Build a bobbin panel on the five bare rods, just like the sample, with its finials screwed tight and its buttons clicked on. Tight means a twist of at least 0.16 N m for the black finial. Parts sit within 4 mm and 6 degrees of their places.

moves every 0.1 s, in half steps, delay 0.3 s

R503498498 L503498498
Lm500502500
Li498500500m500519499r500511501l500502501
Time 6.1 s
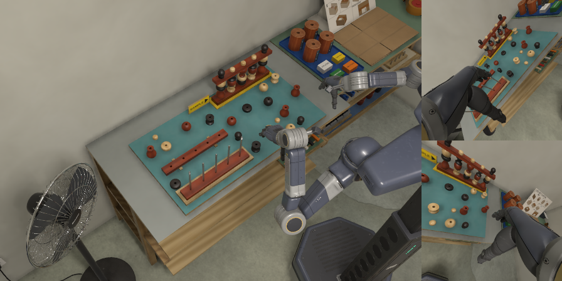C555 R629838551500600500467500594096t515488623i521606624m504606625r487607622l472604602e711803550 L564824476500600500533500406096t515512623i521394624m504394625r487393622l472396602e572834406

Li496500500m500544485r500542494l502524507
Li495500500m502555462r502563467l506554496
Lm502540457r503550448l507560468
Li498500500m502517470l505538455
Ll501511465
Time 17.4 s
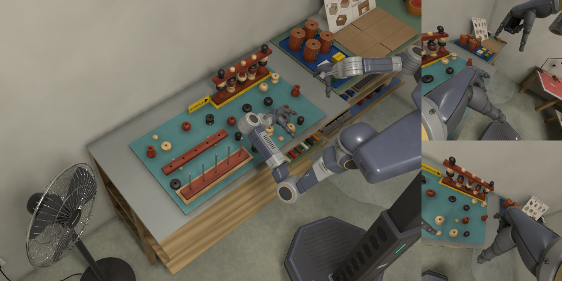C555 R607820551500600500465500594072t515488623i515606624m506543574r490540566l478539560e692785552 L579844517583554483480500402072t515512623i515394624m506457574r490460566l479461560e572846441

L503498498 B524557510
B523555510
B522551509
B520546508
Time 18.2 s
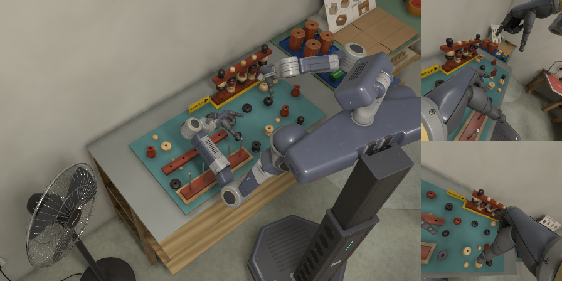C555 R554820549501600500460500592072t515488623i515606624m506543574r490540566l478539560e637784554 L527844514584553487485500401072t515512623i515394624m506457574r490460566l479461560e523847437

hold
hold
hold
hold
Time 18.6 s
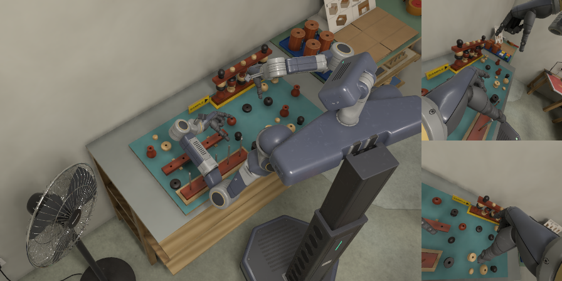C555 R547820548500600500460500592072t515488623i515606624m506543574r490540566l478539560e630784554 L521844513584553488486500401072t515512623i515394624m506457574r490460566l479461560e517847436

hold
hold
hold
hold
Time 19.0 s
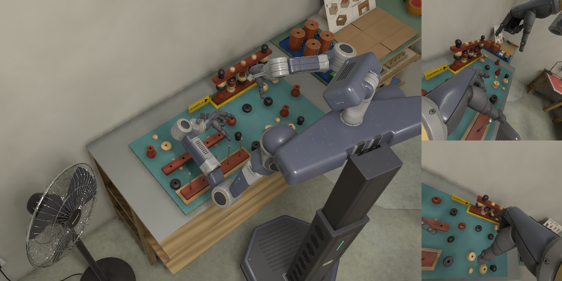C555 R548820548500600500460500592072t515488623i515606624m506543574r490540566l478539560e630784554 L522844513584553488486500401072t515512623i515394624m506457574r490460566l479461560e517846436

hold
R507498500 L506500501t500499500i500501500
R521500508499506503500 L515510519498494504500t500491502i500509502
R545504519500512507500 L529520538496486509500t500488501i500512501
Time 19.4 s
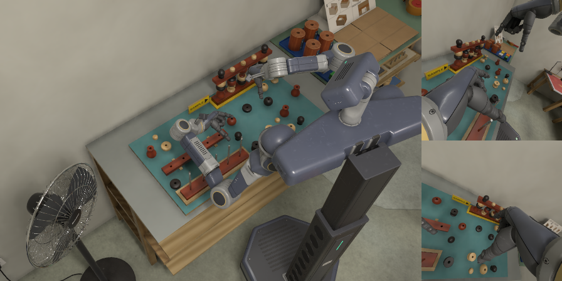C555 R548820548500600500460500592072t515488623i515606624m506543574r490540566l478539560e630784554 L522844513584554488486500401072t515512623i515395624m506457574r490460566l479461560e517846436

R570506531500518512500 L545528559497478514500t500485501i500515501
R588506537500522514500e586520512 L556536573495474515500t500489500i500512500
R594506540500524514500e591518506 L560540578494472516500t500495500i500505500
R592506541499526513500e594526499 L558542579495472518500t500495500i500504500
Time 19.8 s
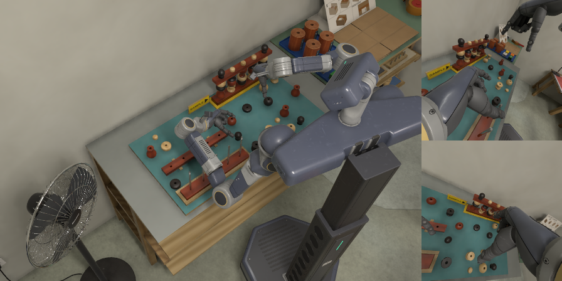C555 R559821554494600500470498595072t515488623i515606624m506543574r490540566l478539560e639788556 L528850524580559496498497400049t515498625i515410625m506457574r490460566l479461560e521849437

R590506540499526513500e594526492 L555542579495472518500t500494500i500505500
R590508540500526512500e597526485 L555542579495470518500t501481499i501519499m500500497r500500497l501499498
R590508537500524512500e596530476 L558542579495470518500t500497500i500504500m501500500r500500499l500499500
R591506539500524514500e594532466 L558542579495470518500t499504500i499494500m500500501r500500501
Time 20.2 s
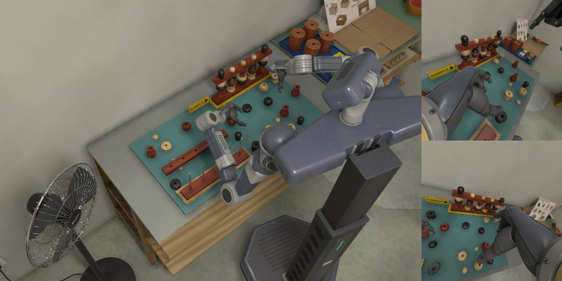C555 R576822562484599501487496599072t515488623i515606624m506543574r490540566l478539560e661793556 L539858540573568507516493402041t515492625i515416625m506457574r490460566l479461560e527852441

R591506539500526514500e590530459 L558542579495470518500t499509500l500500501
R591508539500526512500e582528454 L558542579495470518500r500500501
R591508539500526512500e578530448 L556544580495472518500i500499500
R589508538500524514500e575530440 L557544582495472518500
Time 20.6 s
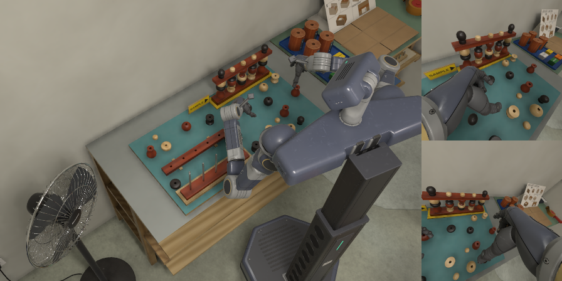C555 R596824572474596505507496600072t515488623i515606624m506543574r490540566l478539560e682800549 L551868558561577518538492408038t515489625i515417626m506457574r490460566l478461560e528851449

R586506538500524514500e567528438 L557542582495470518500
R584506534500524512500e550530442 L556542580495470518500
R567504526501520509500e535524454 L554542577496472517500
R544504517500512507500e523512469 L549538573496474517500
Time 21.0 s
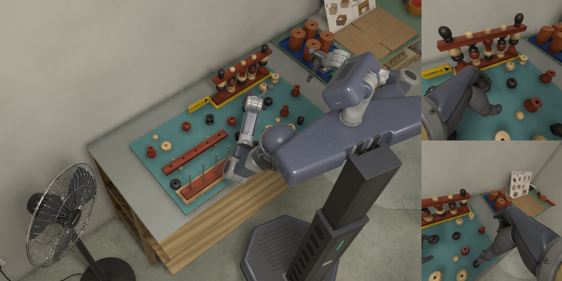C555 R618826582465593512528499596072t515488623i515606624m506543574r490540566l478539560e699806536 L565880579543586526560494420040t515491624i515416625m506457574r490460566l479461560e529847468

R521502508499506503500 L536528556498478511500
L523520535498484508500
L509514518
L504508507501496502500
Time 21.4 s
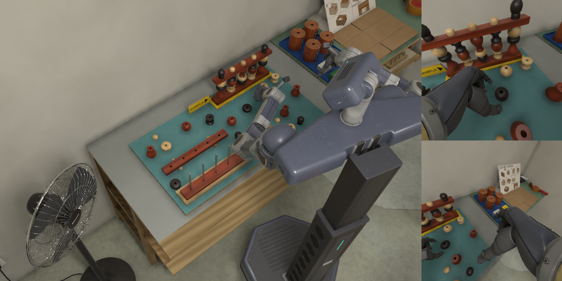C555 R627827586462591514536501593072t515488623i515606624m506543574r490540566l478539560e705810528 L574887593530591529572499430040t515491624i515416625m506457574r490460566l479461560e540838488

hold
hold
hold
hold
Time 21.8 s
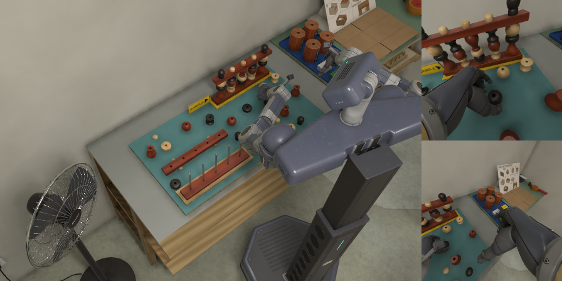C555 R626827586462591514536500593072t515488623i515606624m506543574r490540566l478539560e705810528 L575889596527591531575500433040t515491624i515416625m506457574r490460566l479461560e544836492

R499498498
L498498497
L495498496
hold
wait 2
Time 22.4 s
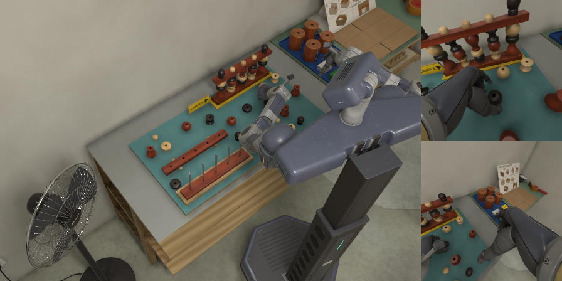C555 R626827586462591514536500593072t515488623i515606624m506543574r490540566l478539560e705810528 L575889596527591531575500433040t515491624i515416625m506457574r490460566l479461560e544836492

L495520496
L494538494t500496500i500504500
L497538495t500495500
L498528497t500495500i500505500
L498518497t500496500i500505500
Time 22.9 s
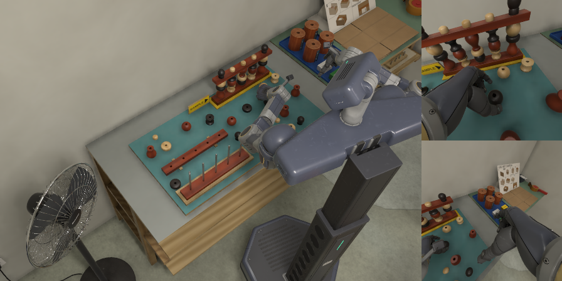C555 R626827586462591514536500593072t515488623i515606624m506543574r490540566l478539560e705810528 L574894595527591530575500433039t515490624i515417626m506457574r490460566l479461560e545836491

L499508498t500497500i500505500
Lt500497500i500505500
Lt500496500i500505500
Lt500496500i500502500
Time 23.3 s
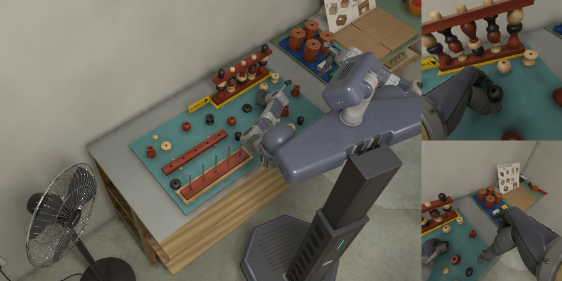C555 R626827586462591514536500593072t515488623i515606624m506543574r490540566l478539560e705810528 L574899595527591530575500433031t515485624i515422626m506457574r490460566l479461560e546837492

Li501505499m500500499r500500499
Lt501492499i501510498m500500497r500500497l500500498
Lt501487498i501514497l501500497
L498494497i501512498m500500497r500500497
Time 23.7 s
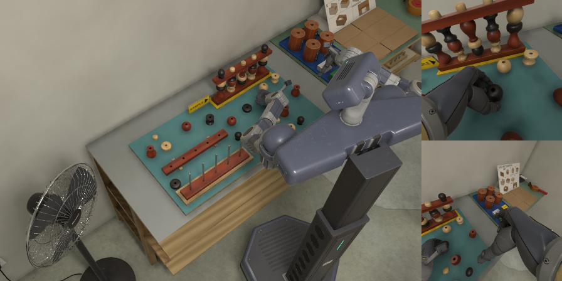C555 R626827586462591514536500593072t515488623i515606624m506543574r490540566l478539560e705810528 L574899595527591530575500433028t515483625i515425626m506457574r490460566l479461560e546837492

L496472493t501486498i501513498m500500497r500500497l501499497
L491450487500504500500m500500497r500500497
L477436465500514500500m500500497r500500497l500500498e447516465
L460434440500524500500m500500497r500500497l500500498
